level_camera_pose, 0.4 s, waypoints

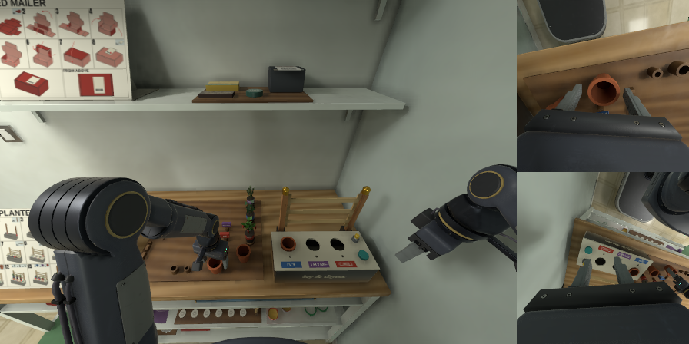R 354 388 219, -7 99 15, -90 0 -44, 41. L -164 655 329, -1 100 0, -97 0 24, 77. Base. Camera 721, 0 59 81, 100 0 0
R589597305493599515410500456041 L459664332499600500403500524077 B500500500

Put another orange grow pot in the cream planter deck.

L459664332500600500403500524038
